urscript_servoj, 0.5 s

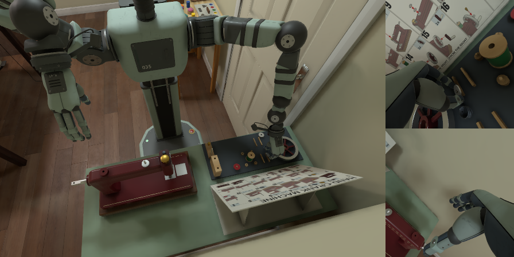R joints 161 38 65 111 78 -24 -21, 438 -184 478, 0 0 -100, 100 0 0, 81, tips 13 -10 103, 18 89 104, 3 90 105, -11 90 102. L joints 117 45 -7 98 -11 13 -44, 465 421 24, -7 -2 -100, -100 -5 7, 9, tips 12 -24 105, 13 -54 106, 5 -37 58, -8 -34 51. Torso joints 782. Base. Camera 750 -7 849, -52 13 -85, 24 97 0
servoj([2.8142, 0.6636, 1.1287, 1.9326, 1.3559, -0.4114, -0.3612]) # right
rq_move(0) # right
set_thumb([0.013, -0.010, 0.103]) # right
set_index([0.018, 0.089, 0.104]) # right
set_middle([0.003, 0.090, 0.105]) # right
set_ring([-0.011, 0.090, 0.102]) # right
servoj([2.0365, 0.7879, -0.1186, 1.7140, -0.1898, 0.2352, -0.7671]) # left
rq_move(228) # left
set_thumb([0.012, -0.024, 0.105]) # left
set_index([0.013, -0.054, 0.106]) # left
set_middle([0.005, -0.037, 0.058]) # left
set_ring([-0.008, -0.034, 0.051]) # left
set_torso([0.782])
set_base([0.000, 0.000, 0.0000])

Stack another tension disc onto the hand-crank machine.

servoj([2.1024, 0.7850, -0.1498, 1.7485, -0.1745, 0.2231, -0.7659]) # left
rq_move(255) # left
set_thumb([0.013, -0.030, 0.103]) # left
set_index([0.014, -0.046, 0.104]) # left
set_ring([-0.008, -0.035, 0.050]) # left
set_base([0.000, 0.000, 0.0003])
